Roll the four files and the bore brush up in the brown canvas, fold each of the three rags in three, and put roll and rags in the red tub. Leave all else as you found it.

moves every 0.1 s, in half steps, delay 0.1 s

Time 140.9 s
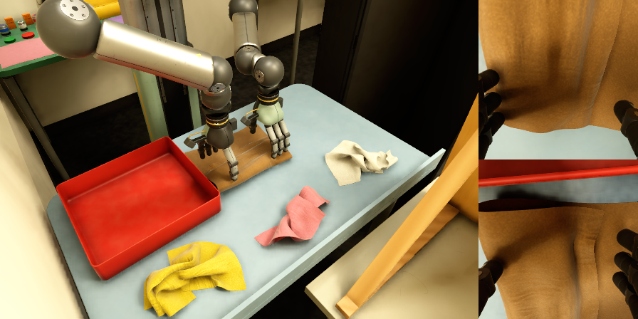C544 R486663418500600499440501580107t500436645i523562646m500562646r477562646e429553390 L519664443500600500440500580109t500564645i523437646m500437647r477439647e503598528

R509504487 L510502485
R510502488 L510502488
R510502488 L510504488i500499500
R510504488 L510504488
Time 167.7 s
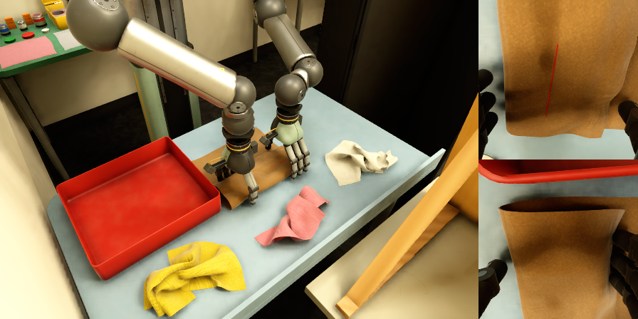C544 R499668400499600500440500580100t500440645i523558647m500558647r477558646e440551393 L531668427500600500440500580120t500569645i523432646m500432647r477432646e523592507

L501476498
L504480498
L504488493
L506494487
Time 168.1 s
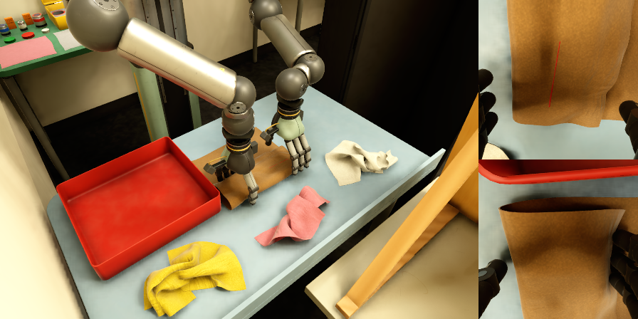C544 R499668400499600500440500580100t500440645i523558647m500558647r477558646e440551393 L531664426500600500440500580120t500570645i523432646m500432647r477432646e520593507

L509498487
L510500488
L506506494
L501508498
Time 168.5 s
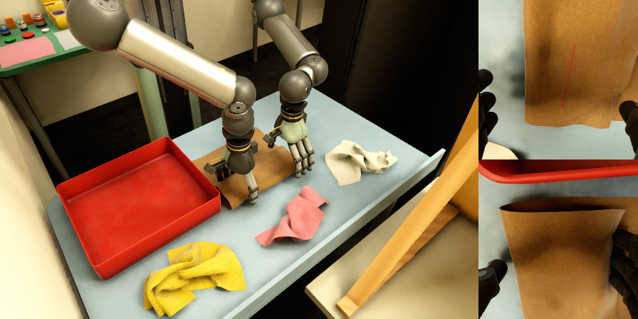C544 R499668400499600500440500580100t500440645i523558647m500558647r477558646e440551393 L533664423500600500440500580120t500570645i523432646m500432647r477432646e521591504

L499514502
L499516502
L500514500
L502512501
